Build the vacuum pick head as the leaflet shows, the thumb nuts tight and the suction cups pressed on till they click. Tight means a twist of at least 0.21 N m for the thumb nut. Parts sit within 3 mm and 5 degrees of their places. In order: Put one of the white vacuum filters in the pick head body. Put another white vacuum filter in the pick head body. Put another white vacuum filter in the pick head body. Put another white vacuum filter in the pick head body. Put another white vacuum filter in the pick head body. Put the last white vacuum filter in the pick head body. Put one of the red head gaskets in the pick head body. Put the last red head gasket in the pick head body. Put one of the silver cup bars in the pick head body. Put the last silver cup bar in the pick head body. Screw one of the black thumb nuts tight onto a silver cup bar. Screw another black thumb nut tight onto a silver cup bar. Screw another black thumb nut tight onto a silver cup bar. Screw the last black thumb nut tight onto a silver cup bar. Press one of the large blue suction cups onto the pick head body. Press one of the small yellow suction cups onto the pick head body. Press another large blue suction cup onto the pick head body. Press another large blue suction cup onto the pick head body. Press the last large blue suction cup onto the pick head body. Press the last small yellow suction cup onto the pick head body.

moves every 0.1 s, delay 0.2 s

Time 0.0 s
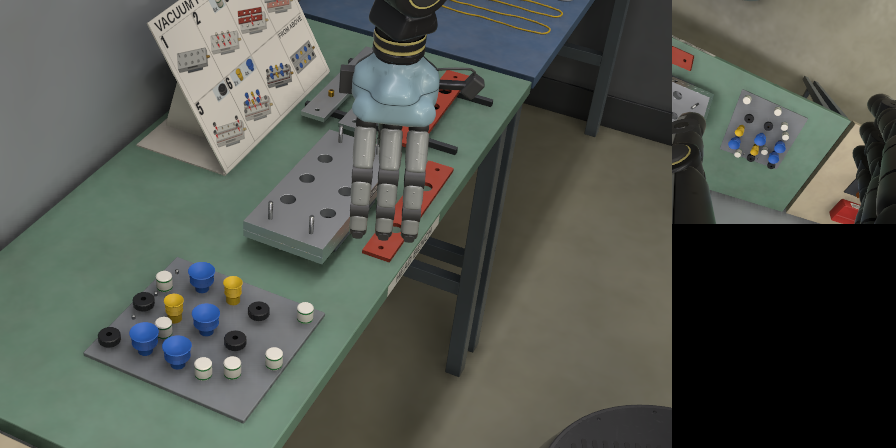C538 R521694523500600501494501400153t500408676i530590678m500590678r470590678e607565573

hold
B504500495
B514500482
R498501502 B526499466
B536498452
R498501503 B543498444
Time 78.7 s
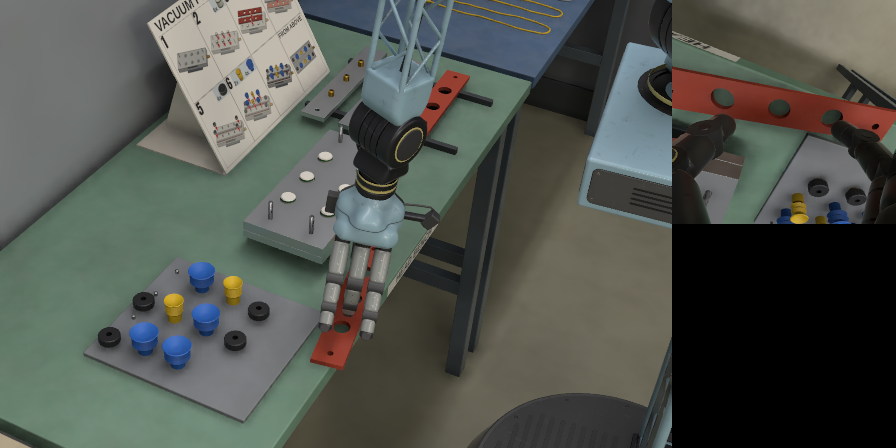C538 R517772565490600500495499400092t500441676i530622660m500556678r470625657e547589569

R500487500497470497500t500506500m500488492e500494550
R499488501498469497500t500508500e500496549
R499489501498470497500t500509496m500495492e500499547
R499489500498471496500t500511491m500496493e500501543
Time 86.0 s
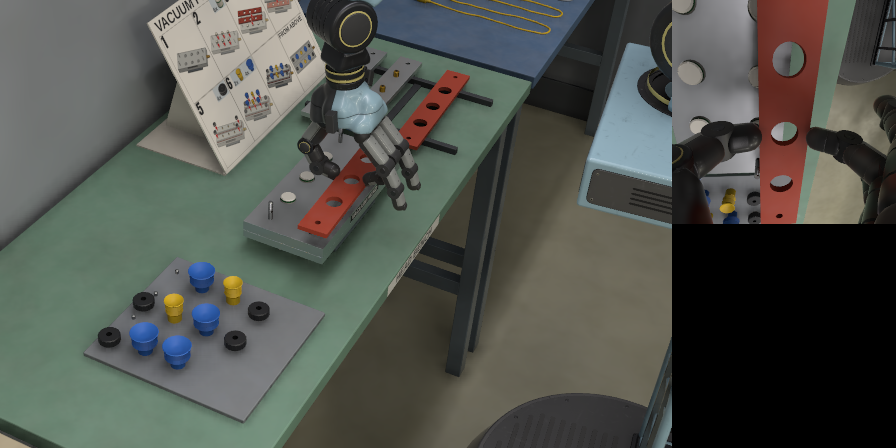C538 R515755608510599495590488458040t500467659i530595676m500531661r470595676e562588642

R499509509
R500507503
hold
hold
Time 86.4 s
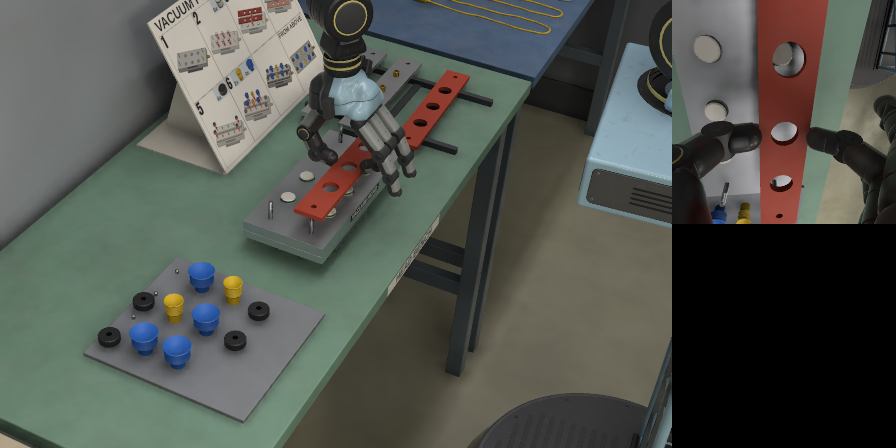C538 R514757617510599494589488457040t500467659i530595676m500531661r470595676e563591648

hold
hold
R499501500
R499502501501501500500
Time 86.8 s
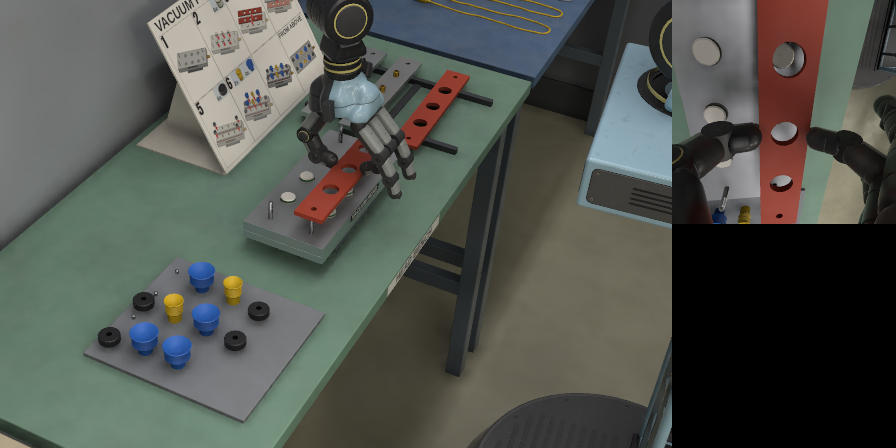C538 R514758617510599495589488457040t500467659i530595676m500531661r470595676e563591647

R499503501
R499503500500500500500
R500504500
R500505500
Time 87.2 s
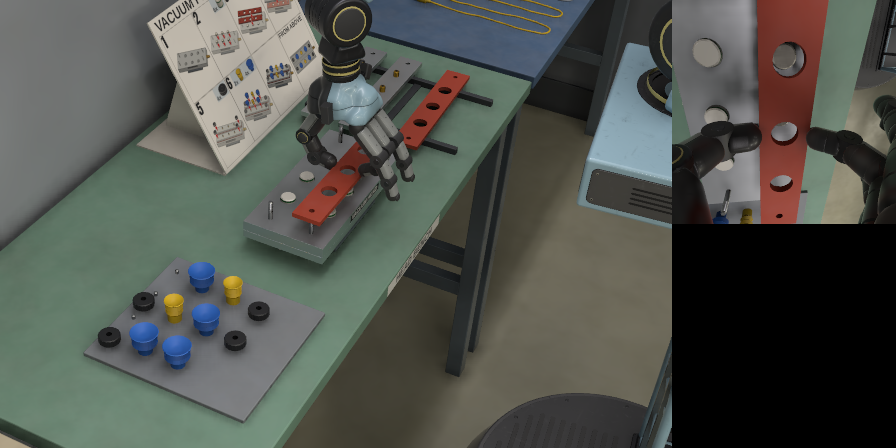C538 R514759617510599495589488456040t500467659i530595676m500531661r470595676e562591647

R500506500
R500505500
R501505500
R501505500
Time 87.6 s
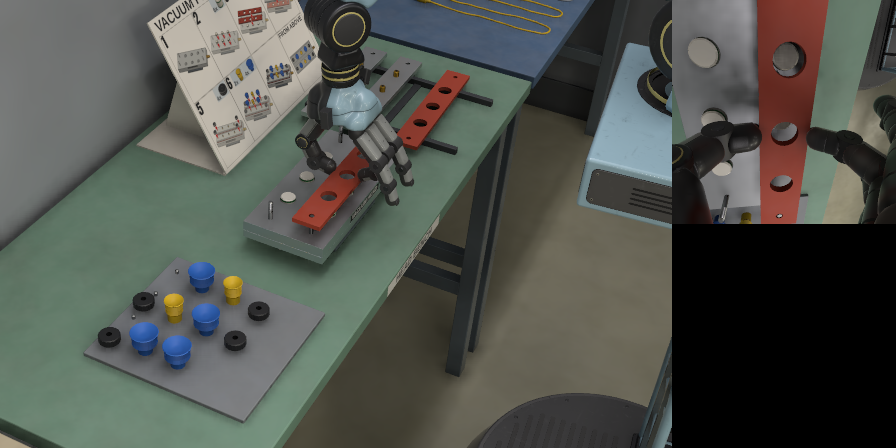C538 R514761617511599495589488456040t500467659i530595676m500531661r470595676e560593647

R500505500
R499505500
R500505500
R500505500
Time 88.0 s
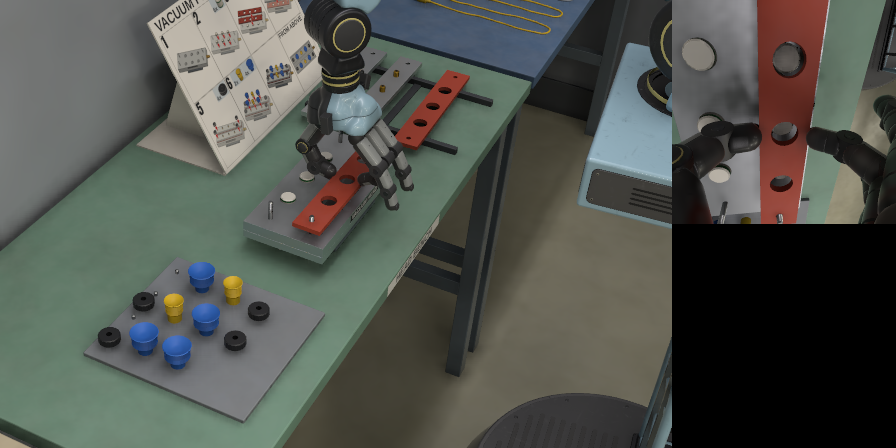C538 R514764617511599495589488456040t500467659i530595676m500531661r470595676e559595647

R500505500
R500505500
R500503500
R500501500
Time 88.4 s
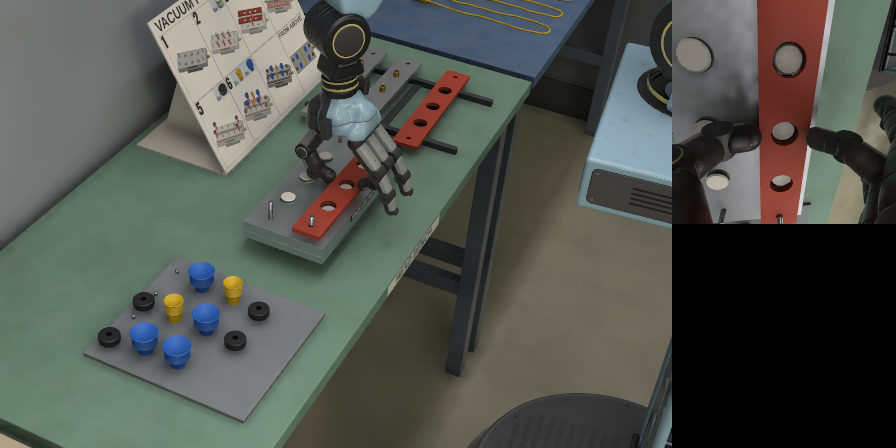C538 R514766617511599495589488456040t500467659i530595676m500531661r470595676e557596647

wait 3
Rt500507497m500487494
R500499500t500502499m500496498
R500498500t500499500m500501500
R500497500
Rt500498500m500501500
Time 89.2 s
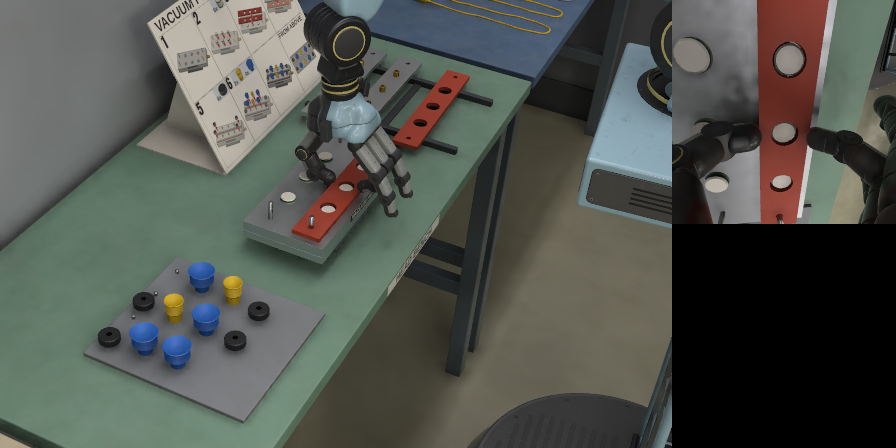C538 R514767617510599495589488456040t500467659i530595676m500531661r470595676e556597647

R501499500t500496500i500514493m500504500r500514493
R500499500t500495501i500517491m500504501r500517491
R500499500i500520488r500520488
Rt500498501i500517488r500517488
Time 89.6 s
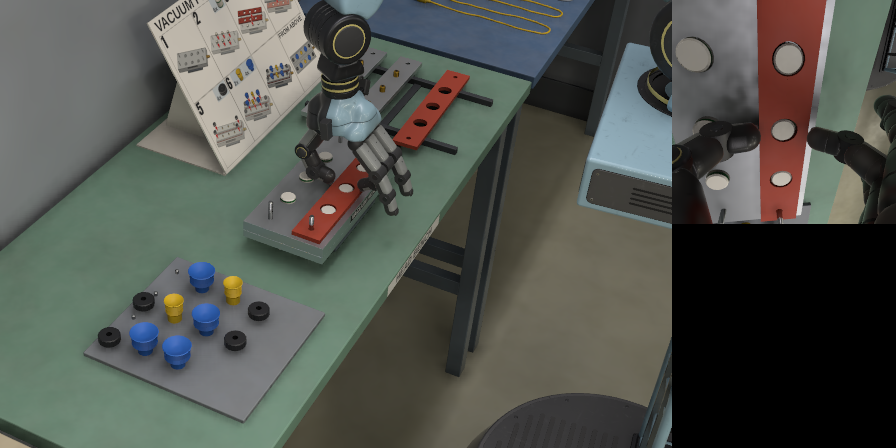C538 R514766617510599495589488456043t500466658i530598675m500532661r470598675e557596647

Ri500512491r500512491
R500499500i500508494r500507494
R500495500r500504497
R500490500
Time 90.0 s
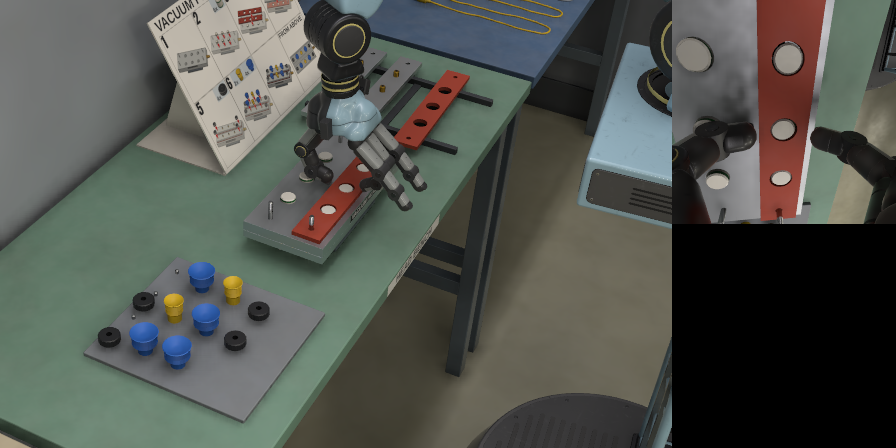C538 R514766617510599495589488456050t500462659i530621660m500535662r470621660e557596647

R500482500i500501499
R501476500
R501476500
R500481500
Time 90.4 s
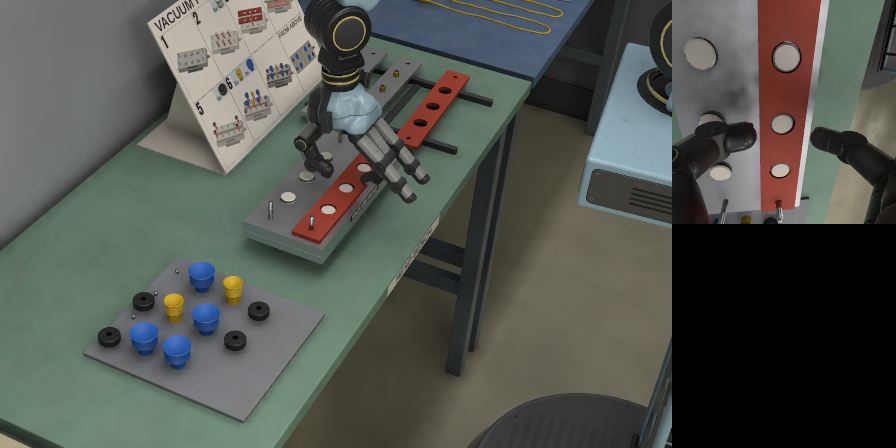C538 R514761617510599495589489456050t500462660i530623659m500535662r470625657e560593647

R500491500
R500498500
R500500500
hold
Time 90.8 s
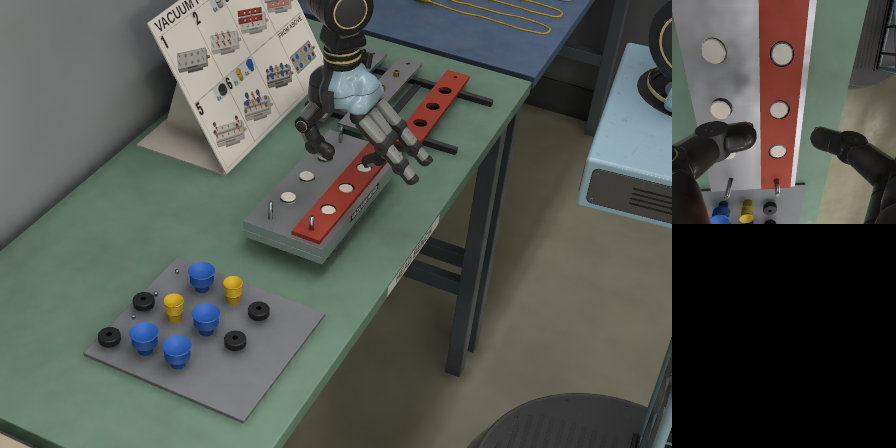C538 R514753617510599495589489456050t500462660i530623659m500535662r470625657e565588647

hold
Rt500494507i500497502m500507506r500495504
Rt500478516i500490508m500524515r500485511
Rt500460518i500478515m500537517r500474517
Rt500457510i500475514m500540510r500473516
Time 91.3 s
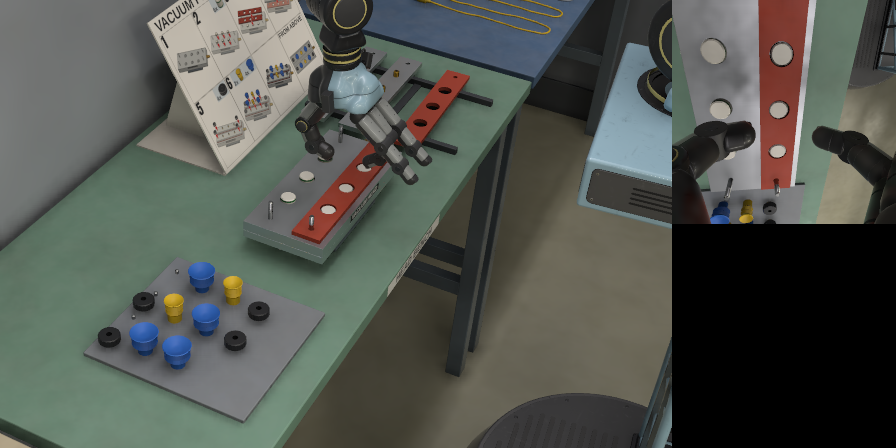C538 R514753617510599495589488456058t500459664i530620662m500540666r470621660e565588647

Ri500482508r500480510
Rt500485499i500493502
Rt500491498m500508499
Ri500501499m500506499
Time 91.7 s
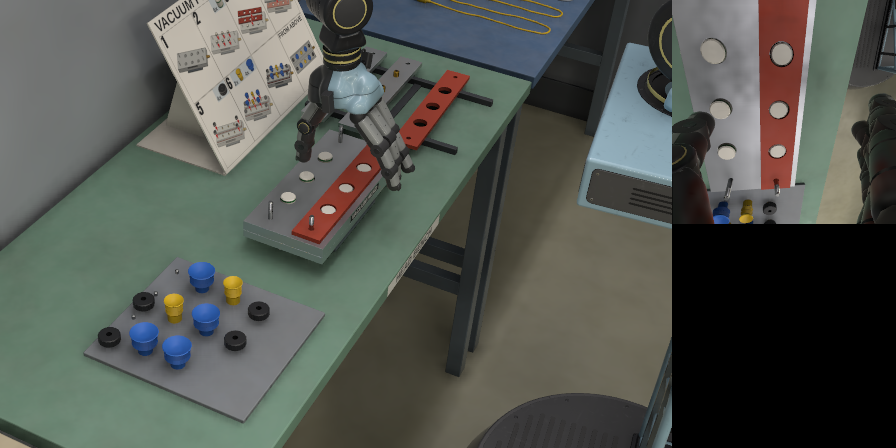C538 R514753617510599495589488456147t500414678i530590680m500584679r470593677e565588647

R501500501t500498498i500499499m500500499r500497500
R503500506500503500500t500504499i500495499m500493499r500494500
R506499513500507500500t500508499i500492499m500490499r500491500
R511499523500513500500t500509500i500491500m500490500r500490501
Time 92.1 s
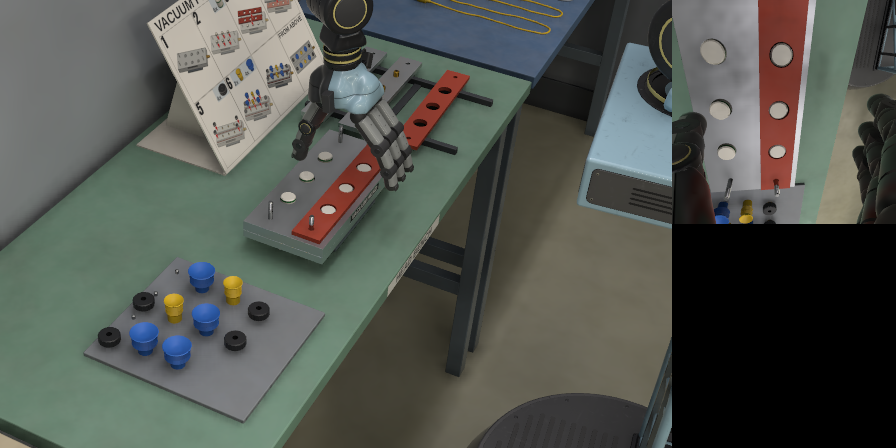C538 R514754618510599495589488455153t500409676i530589678m500587679r470588678e565588647

R515499531500519501500t500510500i500490500m500491500r500490500
R518499537500525501500t500509500i500490500m500490500r500490500
R519499539501530500500t500508500i500489500m500489500r500489500
R519500538501532500500t500506500i500489500m500489500r500489500e517491504
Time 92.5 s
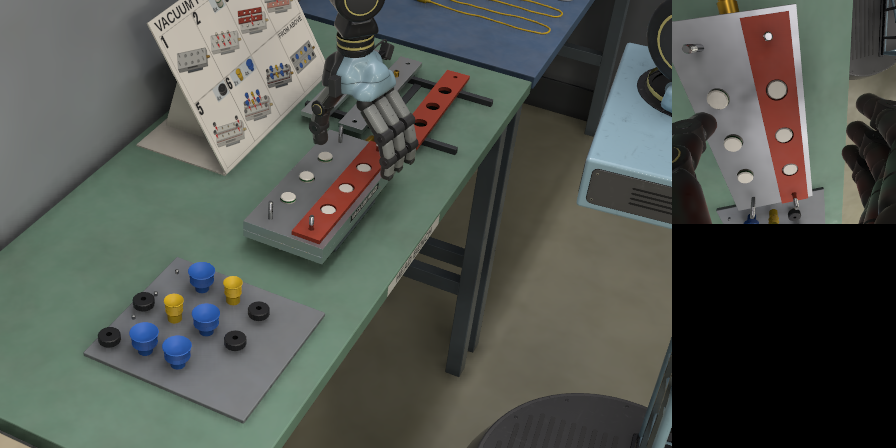C538 R520753629508599493576489436131t500420676i530577678m500574678r470576678e571586650

R517500535501532501500t500506499i500489500m500489500r500489500
R516499533501531501500t500507499i500489500m500489500r500489500
R516499531501531500500t500508499i500489500m500489500r500489500
R515499530501532500500t500509500i500489500m500489500r500489500
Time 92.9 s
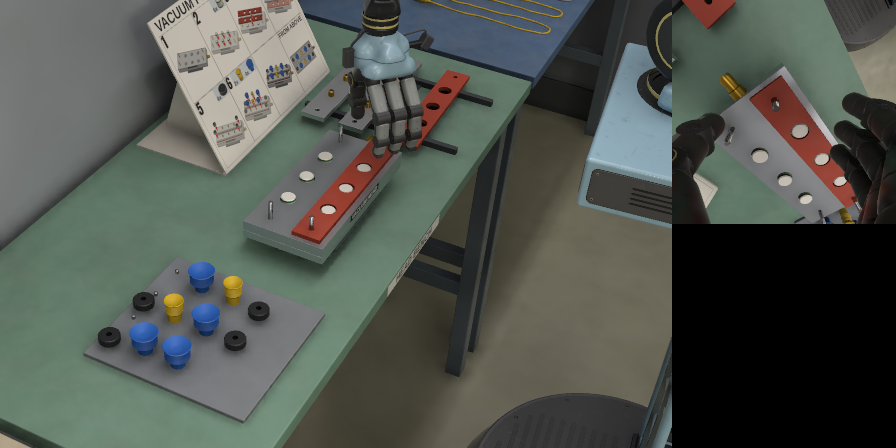C538 R528753645503600491537490408109t500428676i530563678m500561678r470562678e579582653

R514499530501532500500t500510500i500489500m500488500r500489500
R515499529501531499500t500511500i500488500m500488500r500489500
R514499529501531499500t500511500i500489500m500495500r500490500
R513499528502532499500t500510500i500495500m500495500r500495500
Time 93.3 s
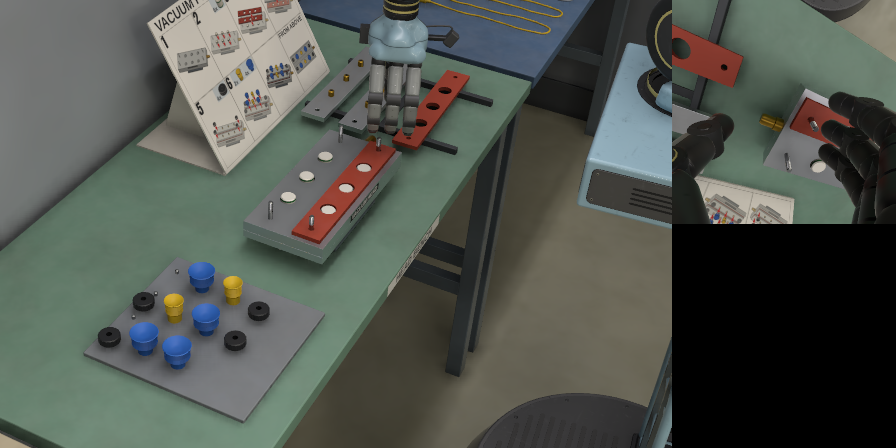C538 R534753658499600491489491401086t500438676i530550678m500547678r470549678e585580654

R514499528502532500500t500510500i500496500r500496500
R514500528501531500500t500511500
R514500529501531499500t500501500
R514499529501532499500t500505499i500495499m500496499r500495499
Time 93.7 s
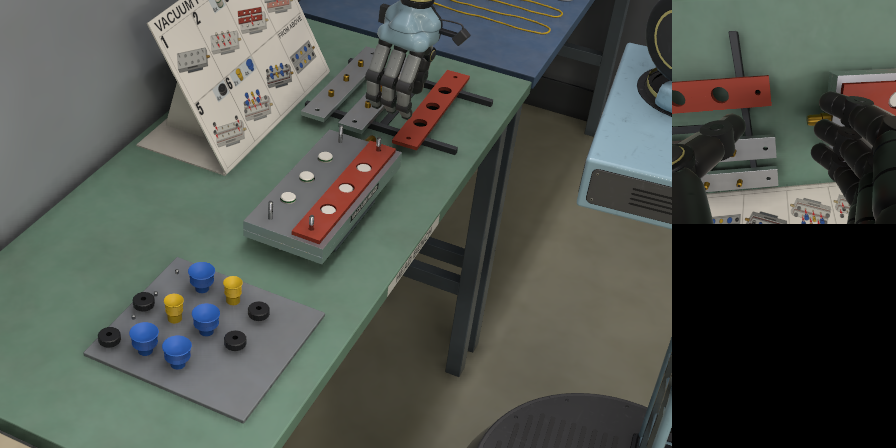C538 R541752672495600494439493421066t500452676i530541678m500541678r470541678e588578655

R514499528501532499500t500502500i500499500m500499500r500499500
R516499530501531499500t500505500
R515500531501531499500t500506500i500498500m500498500r500499500
R515501532500531498500t500501500i500501500m500501500r500501500
